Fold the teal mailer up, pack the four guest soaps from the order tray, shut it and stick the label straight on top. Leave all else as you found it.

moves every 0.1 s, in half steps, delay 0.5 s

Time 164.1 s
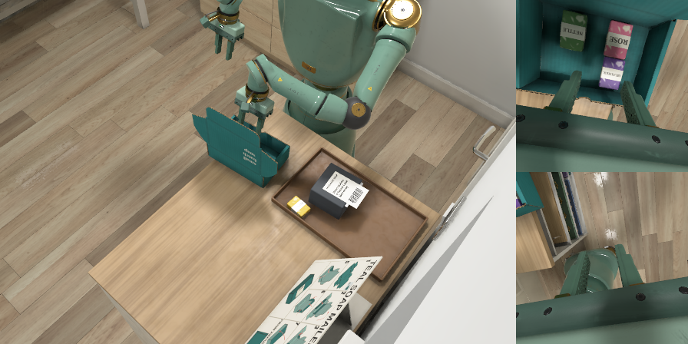C557 R479775540487598483422500562036e441714604 L504793476486597481419500559060e577756464

L559496407501508496504
L549498398501508496500
L545500397504508497504e531502500
L543502398504508497500
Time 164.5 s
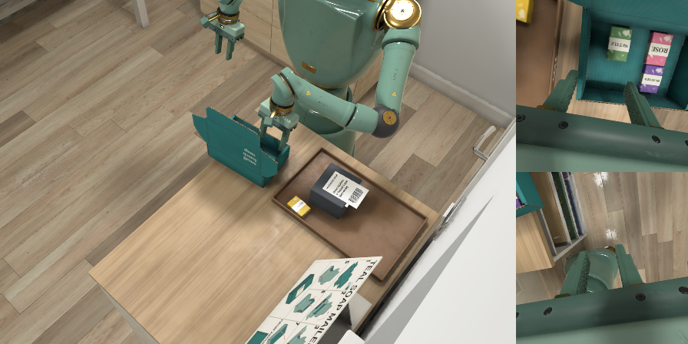C557 R480775540487598484422500562036e441714604 L522790461487598484423500563068e596755457

L540508404502508498500
L528532427500506498500
L519554453
L508558480
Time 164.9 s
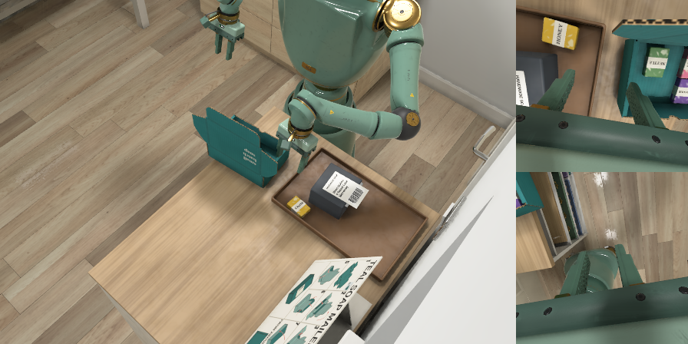C557 R480775540487598484422500562036e441714604 L534790441488598487427500568076e610754454

L503546493498500500503
L500526500
L500510502
hold
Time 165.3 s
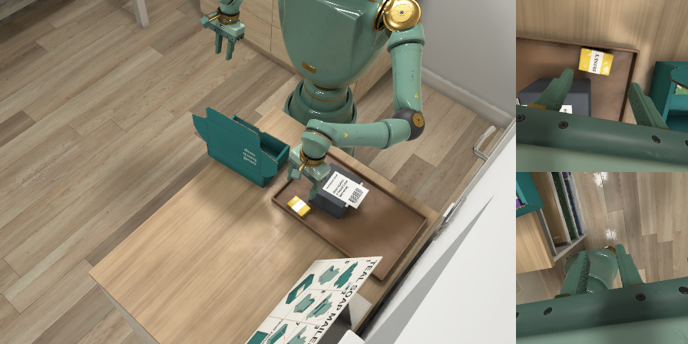C557 R480775540487598484422500562036e441714604 L541794423489599490430499572076e613755455

hold
hold
hold
L498512498
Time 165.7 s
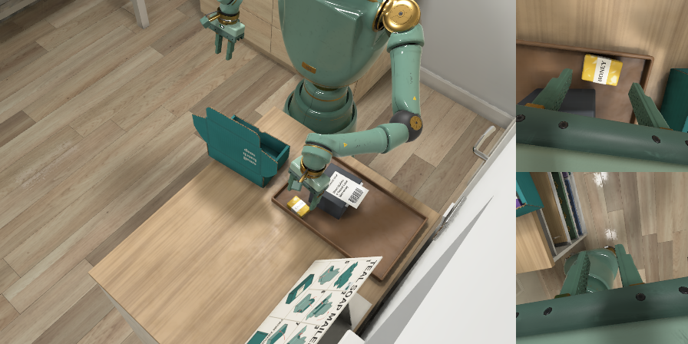C557 R480775540487598484422500562036e441714604 L542803421489599490431500572079e613759457

L495528497500502500500
L493544497
L491548496500502500500
L493540497
L498528498
L500514500
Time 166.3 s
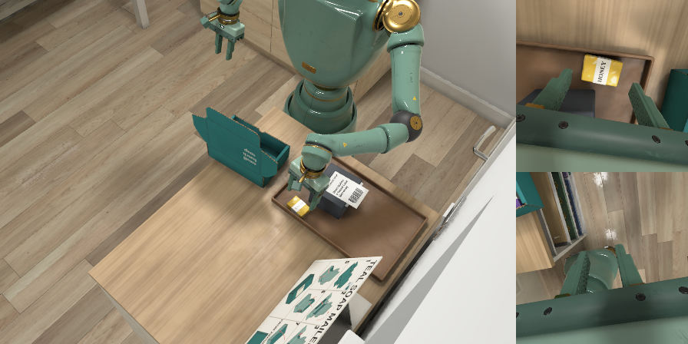C557 R480775540487598484422500562036e441714604 L542804421489599489430500572079e613760457

hold
L500498500
L500498500500500500475
hold
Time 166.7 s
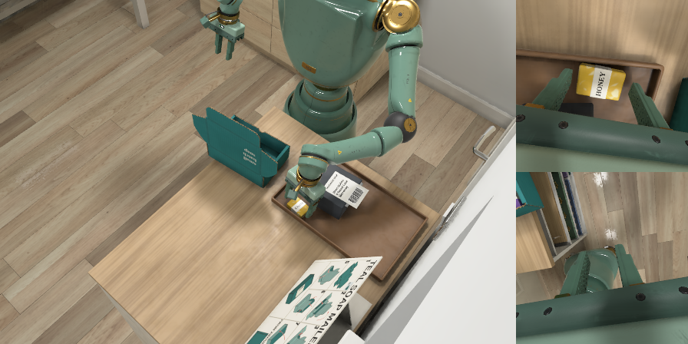C557 R480775540487598484422500562036e441714604 L540813420489599490431500573079e610764459

hold
hold
hold
L500500500500500500490
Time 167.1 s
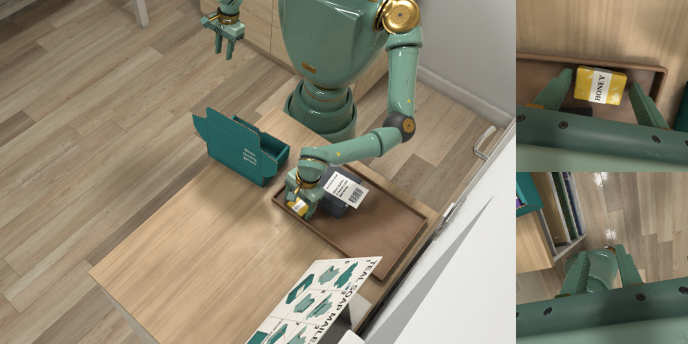C557 R480775540487598484422500562036e441714604 L540815420489599490432500573079e610764459

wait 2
L503482504
L505462505
L505432503
L503408505
L498390509
L491390518500498500500
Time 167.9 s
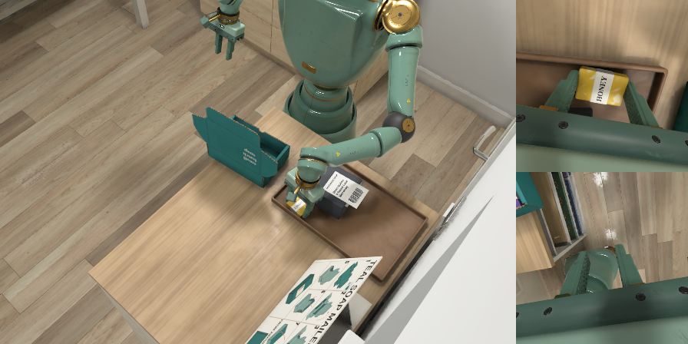C557 R480775540487598484422500562036e441714604 L540815420489599490432500573061e610764459

L479398539500494500500
L469404559500492500500
L463410569502492500500e467446486
L459412571502492500500
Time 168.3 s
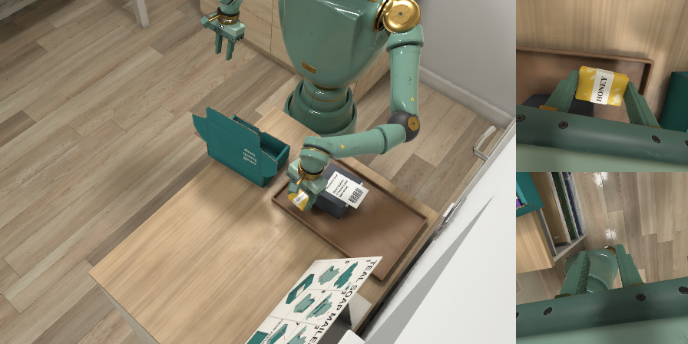C557 R480775540487598484422500562036e441714604 L541802420488599489431500573061e612759456

L461420571502492500500
L461436571502492500500
L463486569502492500500
L463540569500492500500
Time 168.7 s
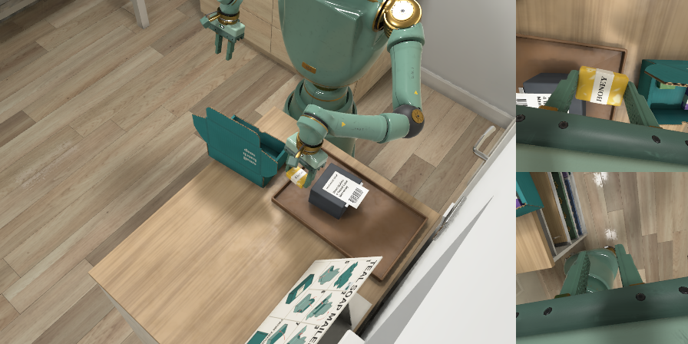C557 R480775540487598484422500562036e441714604 L537780428489599488429500570061e610748452

L464574566500492500500e466550513
L464586564500492502500e465562519
L464590564500492502500e466562523
L464586564500492502500e465558527
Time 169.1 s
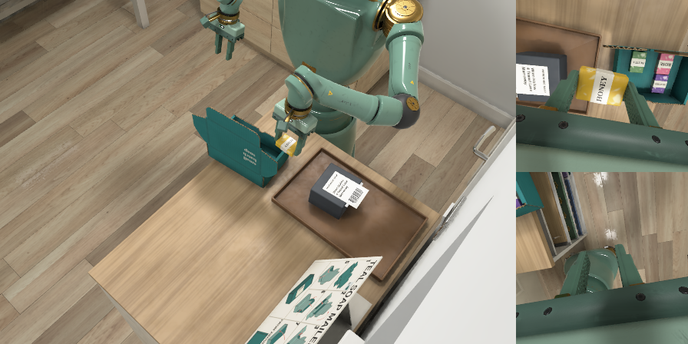C557 R480775540487598484422500562036e441714604 L528764442490599488425500566061e602735450

L472570555500494500500e470548524
L481550536500494500500
L490528520
hold
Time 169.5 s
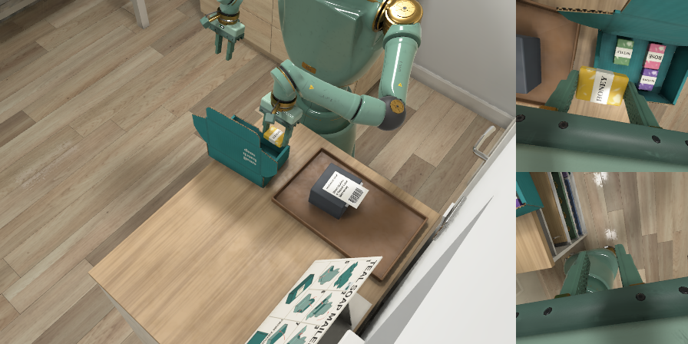C557 R480775540487598484422500562036e441714604 L521777456491599488421500561061e595742453

hold
hold
L502514500
L502532500
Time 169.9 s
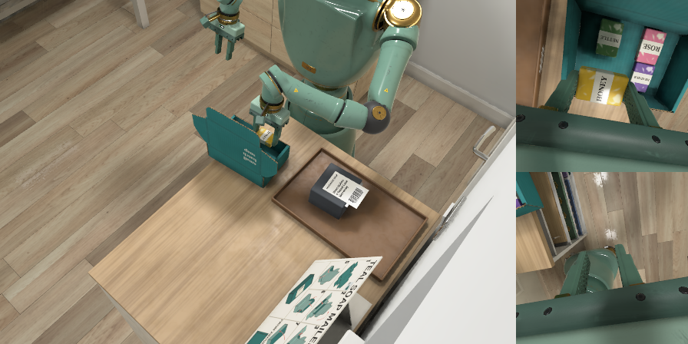C557 R479775540487598484422500562036e441714604 L515792467492599487418501557061e588752458

L502552500
L500564500
L500566502
L500558502
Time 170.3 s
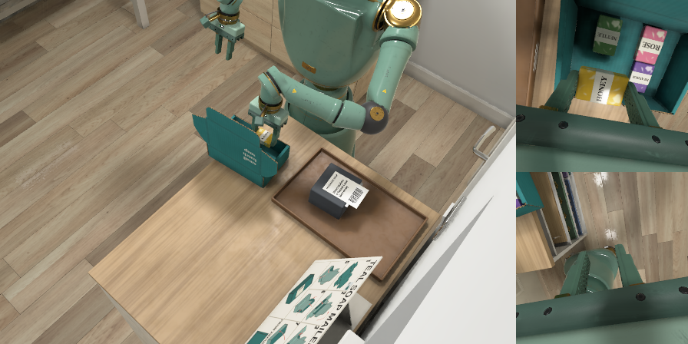C557 R480775540487598484422500562036e441714604 L514794468491599487417500556061e588753458

L500544498
L497532495
L494518491e500516510
L494512491500500500514
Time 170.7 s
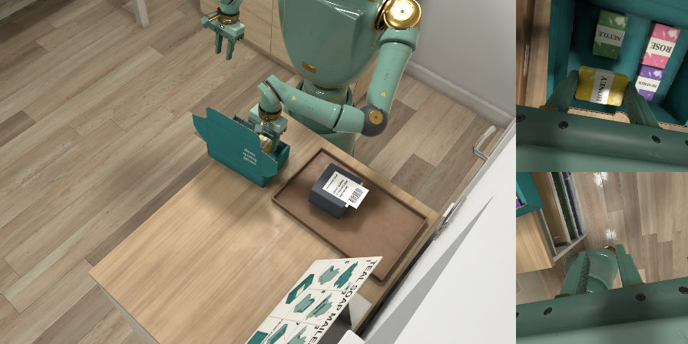C557 R480775540487598484422500562036e441714604 L514804468492599487417500556061e589759461

L496504493500500500510
hold
L500498500
hold
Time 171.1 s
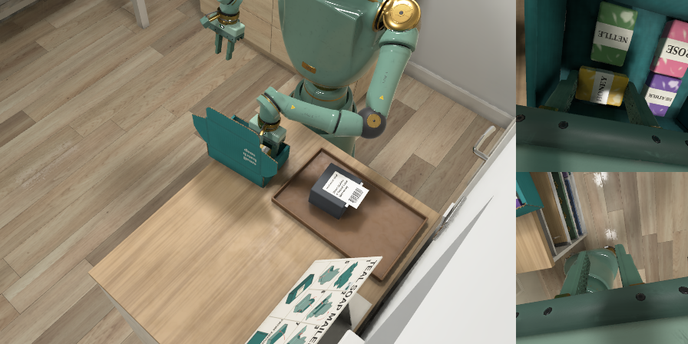C557 R480775540487598484422500562036e441714604 L514814468492599487417500556061e590765464

hold
R497496486502490500500 L500490500
R493490467504478499500 L500476500
R485484438506458499500 L503450504
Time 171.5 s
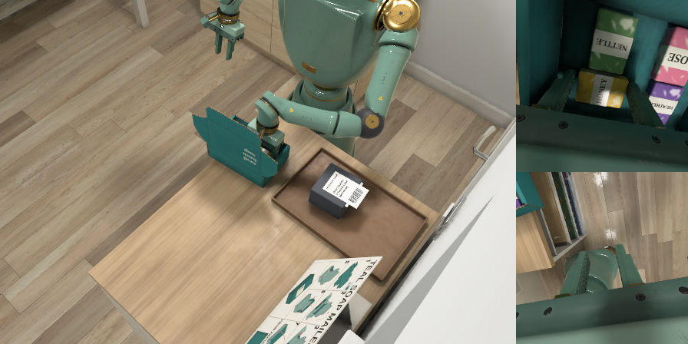C557 R480775540487598484422500562036e441714604 L513816466491599487418500557071e589766465

R479480414510442500497 L508430509500500502500
R476476403510434500500 L511414506498506502500
R478476398510432500500 L516408499499514506494
R476476399510432500500 L524412479498534513500
R476474399510432500500 L535424458496554521493e574498481
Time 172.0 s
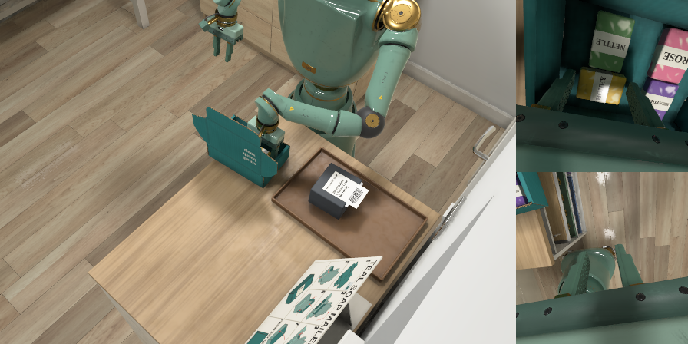C557 R478774535489598484415499553036e441713602 L513812466491599487418500557071e589765464

R477474396510430500500 L542432445495566527500e592516492
R478478398510430500500 L545438440496572529492e595518497
R475482397510430500500 L547438438494576530500e588512501
R474490399511432502497 L545440438494576530493e572508504
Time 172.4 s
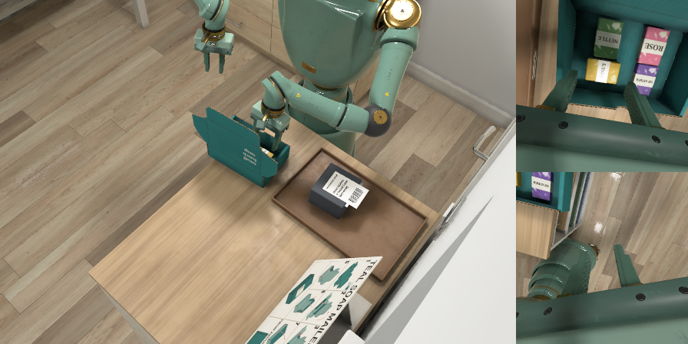C557 R473769514496599490400497508033e443709587 L515794466486598487422497562065e591757459

R477494407509438502500 L536442438494574532500e548504505
R480498418506446501500 L528450435494574532492e516500501
R487500445504464501500 L504468430494574532500e475498497
R493500473502482502500 L481482426496570529495e438490494
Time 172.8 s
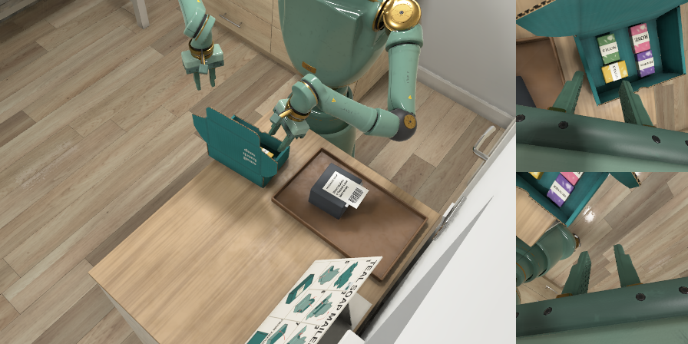C557 R468764493500600498409499458033e451704567 L524780455463593497462487592050e608757456

L474494444496552523500
R498500500498498500500 L479498465495534515500
L489500484495518507500
hold
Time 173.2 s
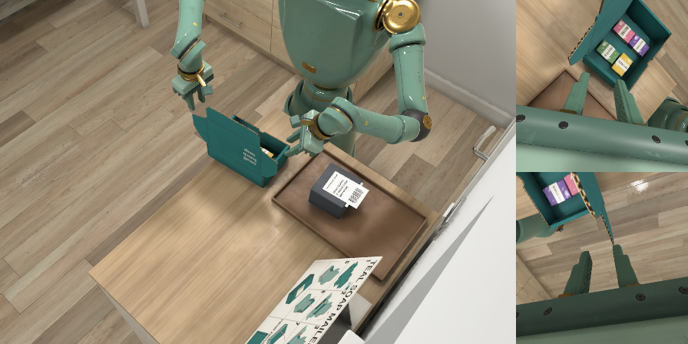C557 R464763474500600504435503424030e468706546 L530769441446582519518489598035e619758456

hold
hold
hold
hold
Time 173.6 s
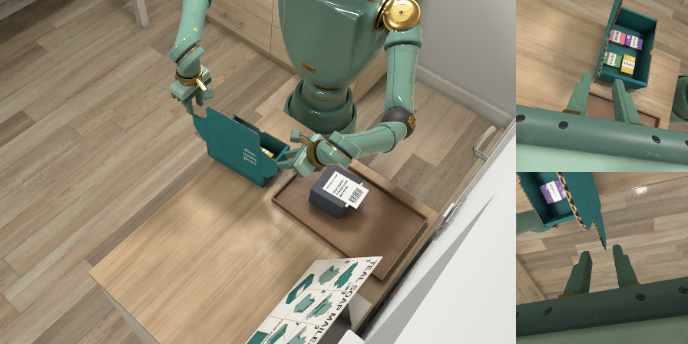C557 R463763472499600505439503421030e473708541 L526767430444574538552496585030e607755455

R498498502
hold
hold
hold
R500506502 L498502502
